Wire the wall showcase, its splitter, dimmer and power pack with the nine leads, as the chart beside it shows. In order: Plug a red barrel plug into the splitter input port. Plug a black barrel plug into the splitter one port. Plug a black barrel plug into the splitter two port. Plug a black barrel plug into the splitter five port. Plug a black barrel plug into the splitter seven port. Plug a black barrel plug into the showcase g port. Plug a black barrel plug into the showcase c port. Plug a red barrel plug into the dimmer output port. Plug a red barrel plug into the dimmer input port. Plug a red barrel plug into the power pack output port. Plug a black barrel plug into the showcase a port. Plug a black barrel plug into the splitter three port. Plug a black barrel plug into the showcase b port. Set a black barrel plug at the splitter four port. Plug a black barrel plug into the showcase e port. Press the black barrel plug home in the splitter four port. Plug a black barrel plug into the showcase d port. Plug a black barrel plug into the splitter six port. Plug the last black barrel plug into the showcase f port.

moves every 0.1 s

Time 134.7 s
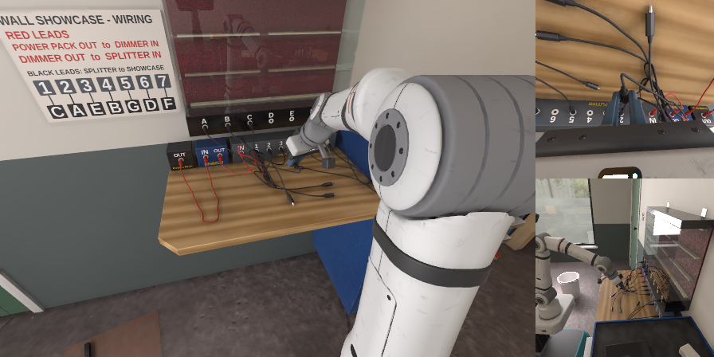C537 R518598407475585546412499453011e531521288

R522511562501518499500
R518512562502515499500
R512515559502512499500
R507517552501510500500
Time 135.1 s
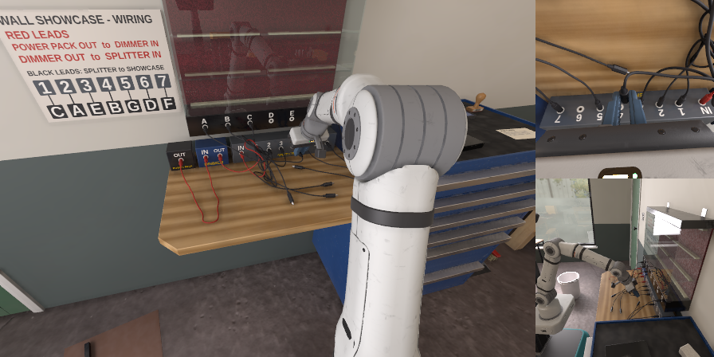C537 R525602428484584551404500471011e532528308

R501518541501506500500
R498517530
R497511517
R498505508
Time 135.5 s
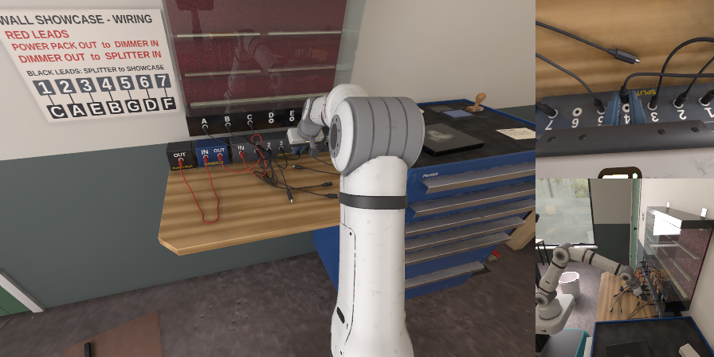C537 R525609441487584553403500477011e531535320

hold
hold
R500501500
hold
hold
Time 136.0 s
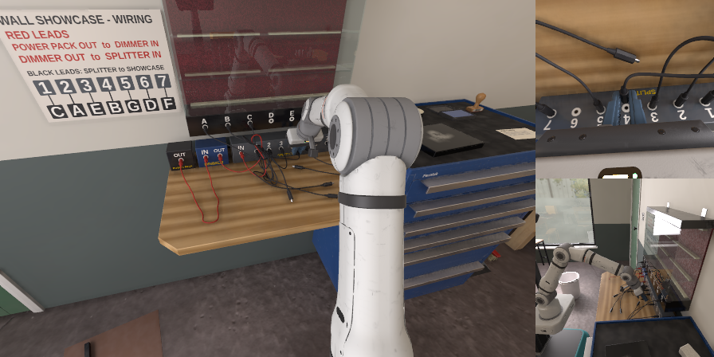C537 R525609442487584553403500476011e531535321

hold
hold
hold
hold
